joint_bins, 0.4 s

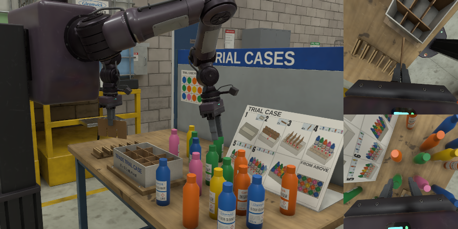R joints 115 42 -132 104 -69 3 37, 487 -282 1017, 7 -20 -98, -94 -35 0, 42. L joints 102 55 -115 128 -74 -5 -86, 356 205 999, 0 1 -100, -92 -39 0, 2. Torso joints 834. Base. Camera -332 -934 1290, 66 72 -19, 74 -68 1

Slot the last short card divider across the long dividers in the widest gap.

130 126 123 129 132 129 130 96 133 56 133 110 138 144 238 0 130 128 128 128
